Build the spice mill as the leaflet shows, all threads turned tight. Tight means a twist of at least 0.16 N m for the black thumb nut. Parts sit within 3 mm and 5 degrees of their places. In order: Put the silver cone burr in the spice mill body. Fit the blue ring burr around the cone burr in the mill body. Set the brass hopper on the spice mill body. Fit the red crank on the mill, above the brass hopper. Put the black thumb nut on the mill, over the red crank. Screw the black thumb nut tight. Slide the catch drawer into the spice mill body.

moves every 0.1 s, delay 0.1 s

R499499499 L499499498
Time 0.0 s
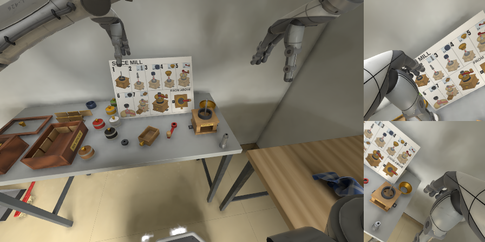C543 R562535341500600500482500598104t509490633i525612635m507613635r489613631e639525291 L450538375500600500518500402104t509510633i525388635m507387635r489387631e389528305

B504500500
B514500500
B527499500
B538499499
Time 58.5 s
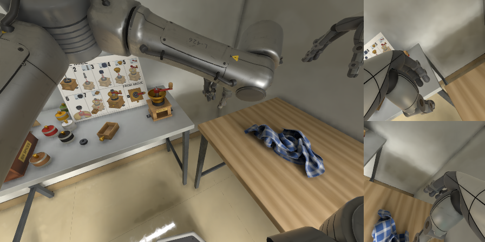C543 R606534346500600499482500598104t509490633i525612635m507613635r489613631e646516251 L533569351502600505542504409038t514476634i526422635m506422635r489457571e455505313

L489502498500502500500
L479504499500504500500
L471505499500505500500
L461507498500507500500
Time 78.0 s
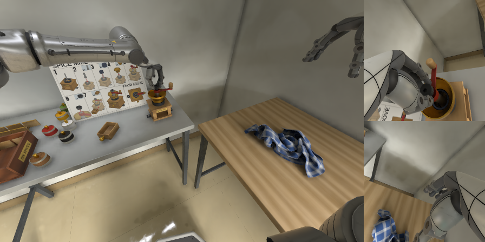C543 R606534346500600500482500598104t509490633i525612635m507613635r489613631e647516250 L470579400499600500423499436020t515468634i526432635m508432635r489455561e401523311

L499499499500543499500t502476492i498512496m499511495r500499500
L499498499500533499500t500494499i500503499m500503499r500501500
L499499499500521499500t500501500i501500500m501500500
L499499499499510500500i500499500m500499500
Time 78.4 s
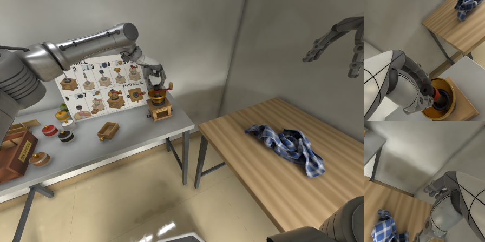C543 R606535346500600500482500598104t509490633i525612635m507613635r489613631e647516250 L470579400501600501404501471023t515470634i527431636m508431636r489455561e408533316

Lt500500499
Li499499500m500499500
Lt500503500i499497500m500497500
Lt499506500i499493499m500493499r500501504
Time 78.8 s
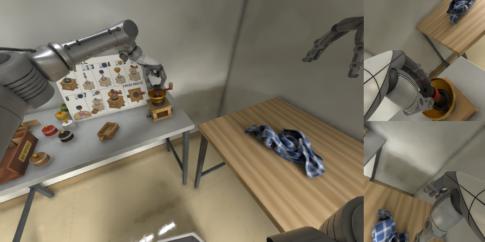C543 R606534346500600500482500598104t509490633i525612635m507613635r489613631e647516250 L470579400500600500403500474029t515472634i526428636m507427636r489456561e410533317

Lt499505500r500501506
Lt500502500i500497500m500497500r500500507
L500499498501497500500t500499500r500500506
L500499498501491500500m500501500r500500504
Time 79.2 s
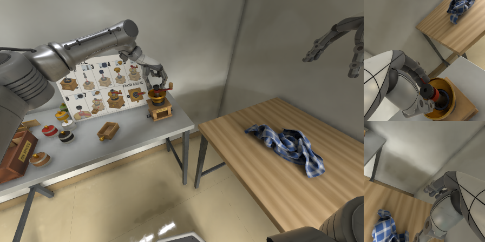C543 R606535346500600499482500598104t509490633i525612635m507613635r489613631e647516250 L470579400500600500404500471036t514475634i526423635m507423635r489456570e409533316

L499499498500482500500
L499498498500469500500r500500501
L499498498500459500500e483471485
L499498498501455500500
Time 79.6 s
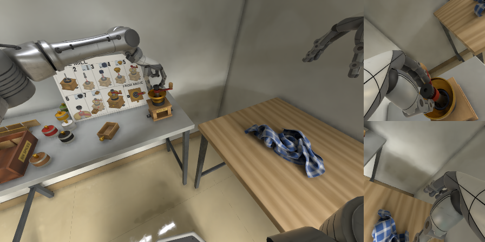C543 R606534346500600499482501598104t509490633i525612635m507613635r489613631e647516250 L470579400499600499424499436035t514475634i526423635m507424635r489457571e402526312

L500499498501454499500
L501500498501453499500
L500500499500451500500
L499499499500451501500e530484507
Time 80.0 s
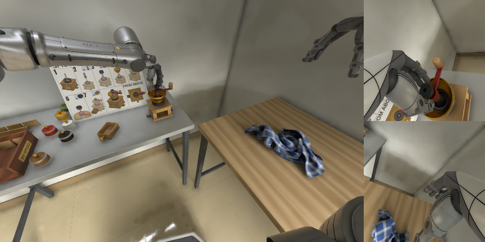C543 R606534346500600499482500598104t509490633i525612635m507613635r489613631e647516250 L470579400500600499482499402035t514475634i526423635m507424635r489457571e405515310

L500498499501451501500
L500498499501451501500e544491512
L500499499500451501500
L499499499500452501500
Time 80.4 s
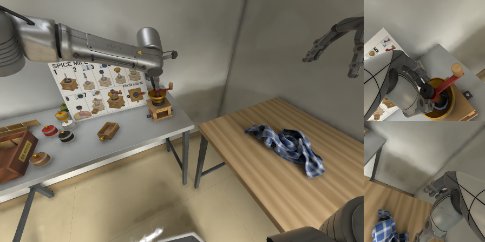C543 R606535346500600500482500598104t509490633i525612635m507613635r489613631e646516250 L470579400501600500558499419035t514475634i526423635m507424635r489457571e420510313

L500499499500456502500t500499500i500502500m500501500e552507512
L500499498500466502500t501496500i500506500m500505500
L500498497499478501500t501492500i500509500m500508500
L499498497499489501500t501491500i500505500m500509500
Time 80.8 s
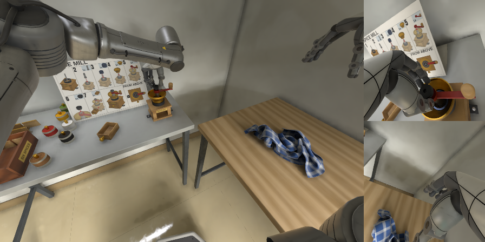C543 R606535346500600499482500598104t509490633i525612635m507613635r489613631e646516250 L470579400500600500587500451025t515471634i526430636m507429635r489457571e436513317

L499499498500498501500t500502500i500505500m500501500
L499499499500508500500t500492497i499505498m499503498
L499499499500517500500t502476492i498512496m499510495r500500497
L499499498500530500500t504463485i497518493m499517492e471493493
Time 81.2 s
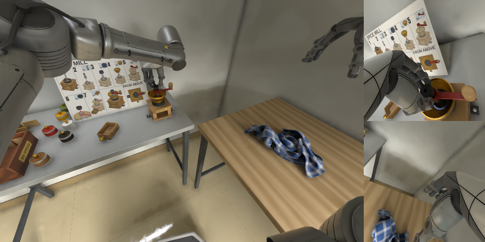C543 R606535346500600499482500598104t509490633i525612635m507613635r489613631e646516250 L470579400500600500581500442022t515470633i526432635m507431634r489456570e433512316

L499499498500541500500t504462484i497519493r500500497
L498499499500547499500t504462484i497520493m499517493r500500497
L498499499500549499500t504463484r500500497e454504489
L499499499500549499500t504463484r500500497
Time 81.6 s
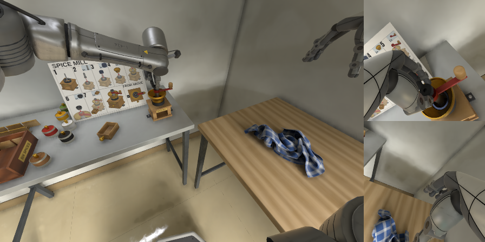C543 R606534346500600500482500598104t509490633i525612635m507613635r489613631e647516250 L470579400499600500530500405020t515468634i526432635m506432634r489456566e415511312

L499499499500549499500t504462483r500499497
L499499499500549499500t504463483i496520492r500499497e471515494
L499499499500549499500t504463483r500499497
L499499499500548499500t504463483m500517492r500499498
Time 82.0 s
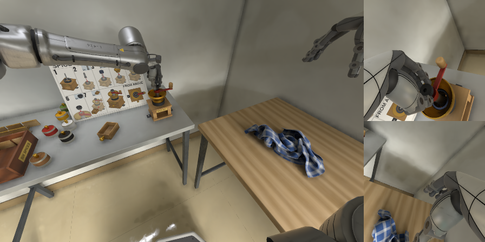C543 R606534346500600500482500598104t509490633i525612635m507613635r489613631e647516250 L470579400498600499460499408020t516468633i526432635m506432635r489455562e403516309

L499499499500547498500t504463483
L499499500500547498500t503463483r500498499
L499499499500545499500t502471489i498516494m500513494r500499499
L499499499500535499500t501490497i499505498m500504498r500501500
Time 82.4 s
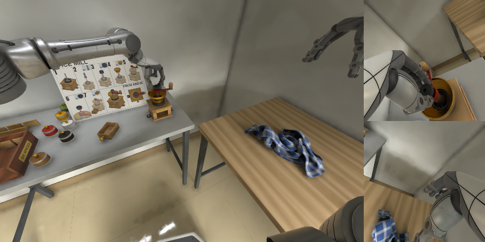C543 R606534346500600500482500598104t509490633i525612635m507613635r489613631e647516250 L470579400499600500412500453020t516468634i526432635m506431635r489453560e404530314

L500499499500524499500t500501500i499500500m499500500
L500499499500512500500i499499500m500499500e517504507
L499499499499503500500
L499499499499493500500t500499500i500499500m500499500
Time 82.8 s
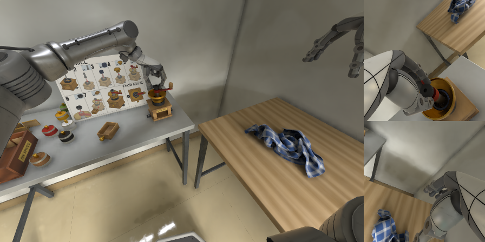C543 R606534346500600499482500598104t509490633i525612635m507613635r489613631e647516250 L470579400500600500404500473025t515471634i525429636m506430635r489455561e409532316

L499499498500484500500t500501500i500498500m500497500
L499499498500472500500t499505500i500494500m500494500r500501503
L499498498500461500500r500501506e483471485
L500498498501455500500t500503500i500497500r500500507
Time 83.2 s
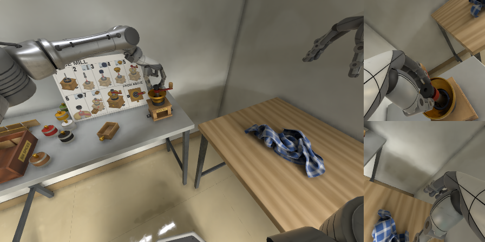C543 R606534346500600499482500598104t509490633i525612635m507613635r489613631e647516250 L470579400499600499421499439034t514475634i525424636m506425635r489456564e403525312

L500498497501453500500r500501506
L500500498501452499500t500499500m501500501r500501504
L500500499501452500500
L500500499501451500500r500500501e529484506
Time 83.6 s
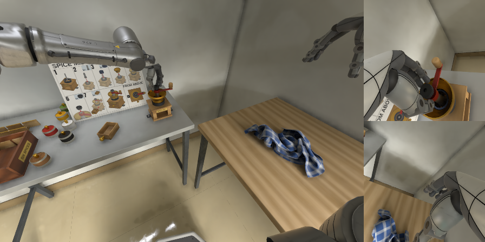C543 R606534346500600499482500598104t509490633i525612635m507613635r489613631e647516250 L470579400500600499487499401035t514475634i525424636m507424636r489457570e406512309

L500499499501450500500r500500501
L500498499500451501500e544491511
L499498499500451501500
L499498499500452501500
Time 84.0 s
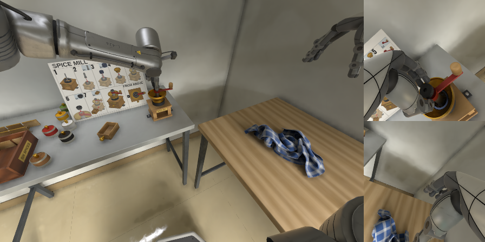C543 R606534346500600499482500598104t509490633i525612635m507613635r489613631e646516250 L470579400501600500548499412035t514475634i525424636m507424636r489457571e421508312

L500499499500454501500i500502500m500502500e553508513
L500499499500464502500t501496501i500505500m500506500
L500499498499476502500t501493501i500508500
L499499497499487501500t502490500i500506500m500506500
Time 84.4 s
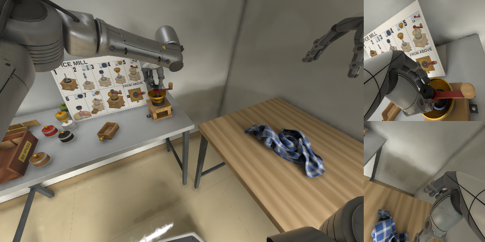C543 R606535346500600499482500598104t509490633i525612635m507613635r489613631e646516250 L470579400500600500587500451025t515471635i526430636m507429636r489457571e437510316

L499499498500496500500t500499500i500506500m500506500
L499499498500506500500t501487496i499507498m499507497r500499499
L499499498500515500500t503471489i498514495m499513493r500500497
L499499499500527500500t505460482i497519492m499518490r500500497e476492494
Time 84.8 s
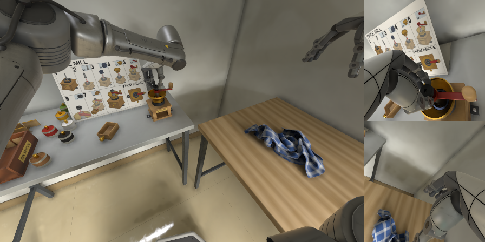C543 R606535346500600499482500598104t509490633i525612635m507613635r489613631e646516250 L470579400500600500582500443021t515469634i526431636m506432635r489456570e435510315

L499499499500539500500t505461482r500500497
L499498499501546500500t505460482i496520493m499519492r500500497
L499498499500548499500t505461482i496520492r500500497e453503490
L499499499500549499500t504461482r500500497
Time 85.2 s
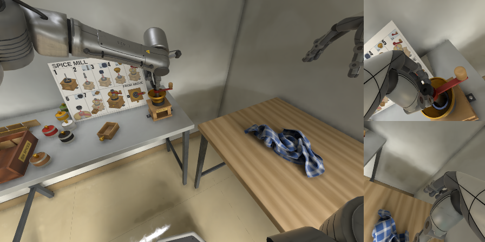C543 R606534346500600500482500598104t509490633i525612635m507613635r489613631e647516250 L471579400499600499525500403020t516468634i525431635m505432635r489457565e418508312

L499499499500550499500t504463483m501518491r500499497e462511491
L499498499500550499500t504464485i498519493m501517492r500499497
L499499499500549499500t503465485m500516492
L499498499501547499500t503466486i497518493r500499498
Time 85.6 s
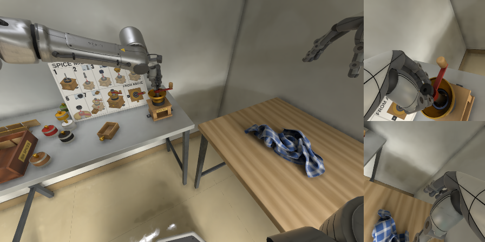C543 R606534346500600499482500598104t509490633i525612635m507613635r489613631e647516250 L470579400499600499463499407020t516468634i527432635m507432635r489456562e404513309

L500498499501545499500t503468487i497516494m499515493e489539509
L499498499500545499500t503469487r500499499
L499498499499546499500t502471489i497514495m500513494r500499499
L500499499500538499500t501487496i498507498m500506497
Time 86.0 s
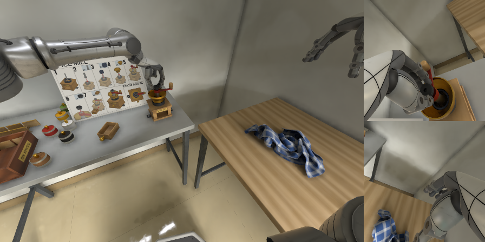C543 R606534346500600500482500598104t509490633i525612635m507613635r489613631e647516250 L470579400500600500410500456020t515468634i526432635m507432635r489454560e404529313

L500498499500527499500t500501500i499500500m499500500r500501501
L499498498500515500500i500499500m500499500r500501501
Lm500499500
Lt500499500i500499500m500499500
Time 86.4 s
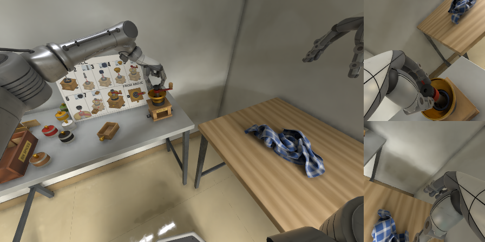C543 R606535346500600499482500598104t509490633i525612635m507613635r489613631e647516250 L470579400501600501404501473025t515471634i526430636m506430635r489455561e409534316

Lt500501500i500499500m500498500
Lt499505500i500495500m500494500r500500502
Lt499506500i500494500m500493500r500501505
Lt500503500m500496500r500501506
Li500499500r500501506
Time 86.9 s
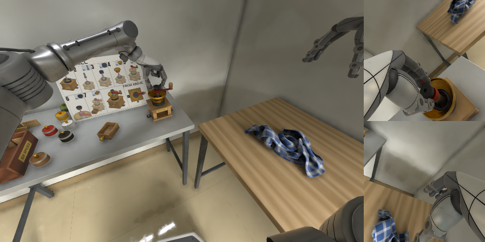C543 R606535346500600499482500598104t509490633i525612635m507613635r489613631e647516250 L470579400500600500404500473036t514476634i526424636m506423635r489456566e409533316

L499499499500495500500t500499500r500501505
L499499498500488500500
L499499498500476500500i499500500r500500502e484485490
L499499499500463500500
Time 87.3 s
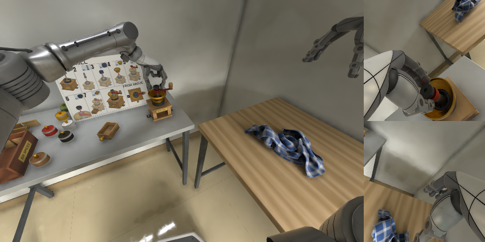C543 R606535346500600499482501598104t509490633i525612635m507613635r489613631e647516250 L470579400500600500408500461035t514475634i526424636m506423635r489457571e405530314

L499498498500456500500
L500498498501454500500
L500499498501453500500
L501499498501452500500
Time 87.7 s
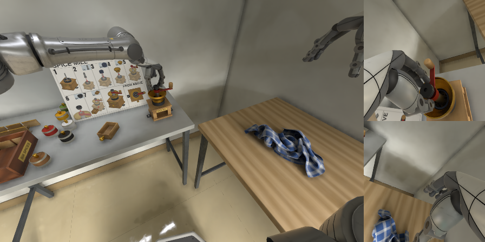C543 R606534346500600499482500598104t509490633i525612635m507613635r489613631e647516250 L470579400499600499449499414035t514475634i525424636m506423635r489457571e403516309

L500499499501451500500e525482504
L500499499501450500500
L500498500501450501500e541490511
L500498500500451501500
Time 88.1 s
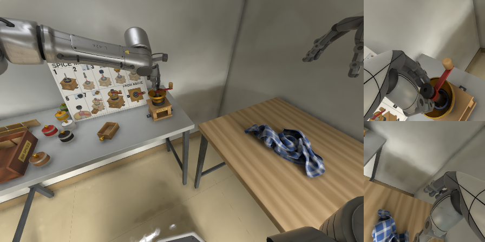C543 R606534346500600499482501598104t509490633i525612635m507613635r489613631e647516250 L470579400501600499518499402035t514475634i525424636m506423635r489457571e414510311

L500498499500452501500e551499513
L499499498500453501500t500499500i500501500
L499499498500460502500t501495500i500504500m501504500
L500499498500472502500t501492500i500508500m501508500
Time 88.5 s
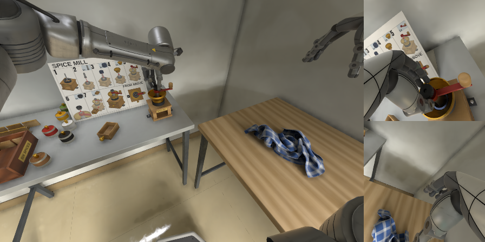C543 R606534346500600499482500598104t509490633i525612635m507613635r489613631e646516250 L470579400501600500576499435034t514474634i525425636m506424635r489457571e432511316

L500499498500484501500t501494500i500506500m500510500
Lt500500499i500506500m500505500
L499499498500503500500t501490497i500505498m499504498e503499500
L500499498500512500500t503475492i499511496m499509495r500500497
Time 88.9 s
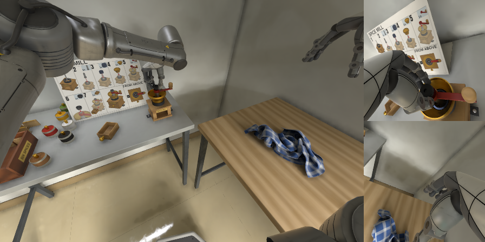C543 R606534346500600499482500598104t509490633i525612635m507613635r489613631e646516250 L470579400500600500587500451025t515472634i526431636m507431636r489457571e437512316

L500498498500523500500t504464486i498516494m499515493
L498498499500536500500t504466486i497518494m500516493r500500497
L498498499500544500500t504466486m500517492r500500497e456497491
L498498499500548499500t504462484i496520493m499518492r500500497
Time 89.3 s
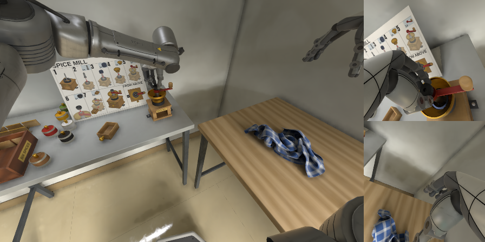C543 R606534346500600500482500598104t509490633i525612635m507613635r489613631e646516250 L470579400499600500554500416020t516468634i526431635m507431635r489457567e423509314

L499498499500549499500t504462483i496520492m499518491r500500497e457505490
L499498499500549499500t504462482r500499497
L499498499500549499500t504462482r500499497
L499498499500549498500t504462482r500499497e475516495
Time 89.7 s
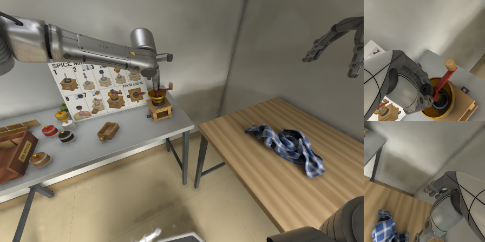C543 R606534346500600500482500598104t509490633i525612635m507613635r489613631e647516250 L470579399499600499486499401020t516468634i526431635m507431635r489456563e406513310

L499498499501549498500t504462483i497521492
L500498500501548499500t504462483r500499498e489536507
L499498500500546499500t504462483
L499498499500546499500t504462483r500498499
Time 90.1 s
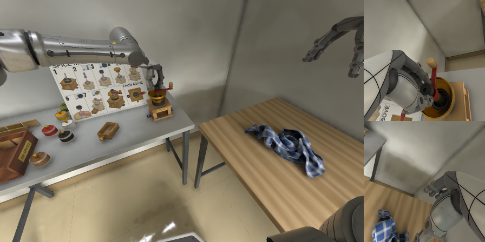C543 R606534346500600500482500598104t509490633i525612635m507613635r489613631e647516250 L470579400499600500426499433020t516468634i527432635m507431635r489455561e401525311

L500498499500540499500t502480494i498510497m499509497r500499500
L500498499499529499500t500501500i499500500m500501500r500501501
L500498499499517500500m500499500
L500499498500507500500i500499500
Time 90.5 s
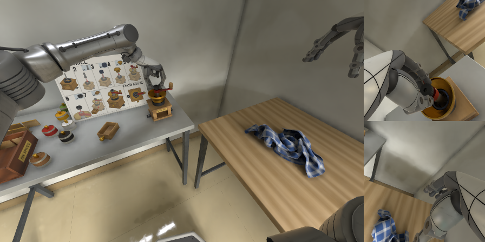C543 R606534346500600499482500598104t509490633i525612635m507613635r489613631e647516250 L470579400500600500404500472024t515470634i526430636m507430635r489455561e409534316

L499499498500498500500t500499500m500499500
L499499498499489500500t500500499i500499500m500499500
L499499498499478500500t499504499i500495499m500495499
L499499498500465500500t499506500i499493500m500493500r500501505e480478487
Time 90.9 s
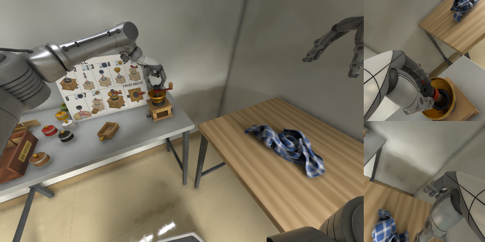C543 R606534346500600499482500598104t509490633i525612635m507613635r489613631e647516250 L470579400500600499409499458028t515472634i526428635m507428635r489455561e405532314

L499498498501457500500t499504500i499495500m500495500r500501506
L500498498501454500500t500501500i499499500m500499500r500501506
L500499498501453499500t500499500r500501505
L500500498501452499500
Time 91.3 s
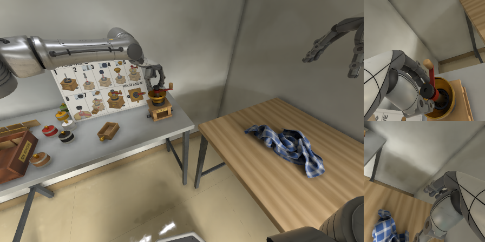C543 R606535346500600500482500598104t509490633i525612635m507613635r489613631e647516250 L470579400500600499454499411035t514476634i525424635m507424635r489457569e401519310

L500500499500452500500r500500502e523483504
L500499499500451501500
L500498499501450501500r500500501e540488511
L500498499501450501500r500500501
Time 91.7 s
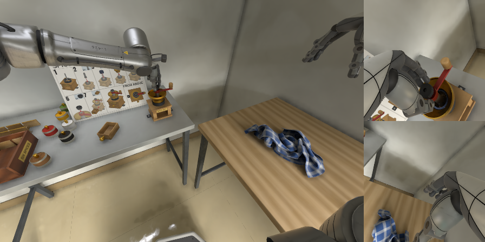C543 R606535346500600499482501598104t509490633i525612635m507613635r489613631e647516250 L470579399501600499514499401035t514475634i525424635m507424635r489457571e412512312

L499498499500451501500
L499499499500453501500e553503513
L499499499500459502500t500498500i500502500m500502500
L500498498500470502500t501494500i500506500m500506500
